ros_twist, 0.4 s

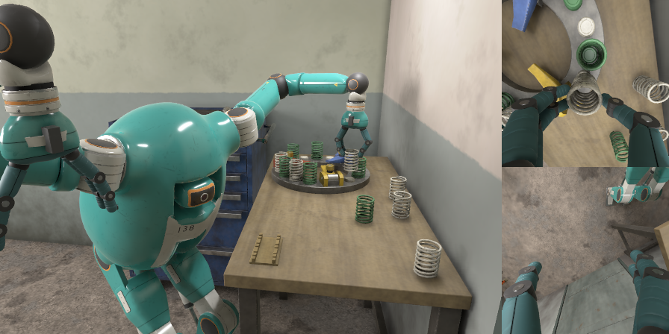R 327 -418 1070, 0 0 -100, 0 100 0, 126, tips 0 -75 146, 12 74 147, -12 74 147. L 320 566 934, 0 0 -100, 100 7 0, 41, tips 0 29 145, 12 -30 146, -12 -29 147. Base. Camera 822 -599 1287, -60 73 -31, 78 63 -2

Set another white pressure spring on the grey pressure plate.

right_twist: {linear: {x: 0.000, y: 0.000, z: 0.000}, angular: {x: 0.00, y: 0.00, z: 0.00}}
right_gripper: {position: 0.126}
right_thumb: {thumb_x: 0.000, thumb_y: 0.000, thumb_z: 0.000}
right_index: {index_x: 0.000, index_y: 0.000, index_z: 0.000}
right_middle: {middle_x: 0.000, middle_y: 0.000, middle_z: 0.000}
left_twist: {linear: {x: -0.006, y: 0.004, z: -0.051}, angular: {x: 0.00, y: 0.00, z: -0.03}}
left_gripper: {position: 0.026}
left_thumb: {thumb_x: 0.000, thumb_y: 0.003, thumb_z: 0.001}
left_index: {index_x: 0.000, index_y: 0.000, index_z: 0.000}
left_middle: {middle_x: 0.000, middle_y: 0.000, middle_z: 0.000}
cmd_vel: {linear: {x: 0.000, y: 0.000}, angular: {z: 0.000}}
